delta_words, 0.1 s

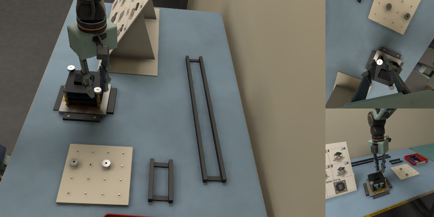R -120 578 603, 0 100 -1, -78 -1 -62, 28. Base. Camera 675, 7 73 68, 100 -9 0

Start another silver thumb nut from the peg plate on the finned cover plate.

R up 15 near 3 ccw 2 B500500500
